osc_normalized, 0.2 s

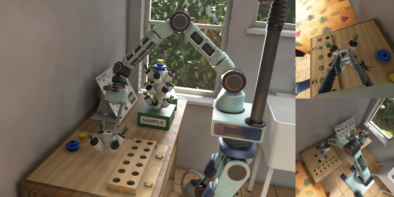R 550 230 165, 0 57 -82, 100 -1 -1, 35. Base. Camera 128 1380 790, 20 -91 -36, -97 -23 5

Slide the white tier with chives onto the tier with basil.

[0.000, 0.000, 0.000, 0.000, 0.000, 0.000, 0.63, 0.000, -0.192, 0.000]
